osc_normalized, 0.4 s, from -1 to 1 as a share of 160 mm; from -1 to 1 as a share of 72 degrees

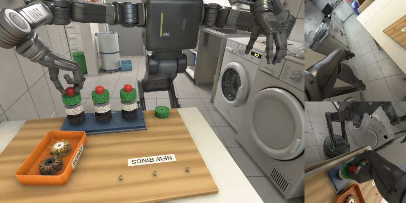R 437 -463 166, -1 0 -100, -48 88 0, 22, tips 15 28 125, 24 65 126, 6 65 126, -10 41 66, -22 39 60. L 481 183 259, 0 0 -100, -100 0 0, 96, tips 15 12 123, 21 -106 124, 4 -106 125, -13 -107 122, -28 -104 102. Base. Camera 1007 -305 421, -85 18 -49, 20 98 1

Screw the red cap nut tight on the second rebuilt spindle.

[0.000, -0.001, -0.001, -0.003, -0.001, -0.257, 0.86, 0.011, 0.067, -0.023, -0.005, -0.024, -0.011, 0.001, -0.026, -0.016, 0.000, 0.000, -0.019, 0.003, -0.001, -0.015, 0.000, 0.000, 0.000, 0.000, 0.000, 0.000, -1.00, 0.000, 0.000, 0.000, 0.000, 0.000, 0.000, 0.000, 0.000, 0.000, 0.000, 0.000, 0.000, 0.000, 0.000, 0.000, 0.000, 0.000, 0.000]
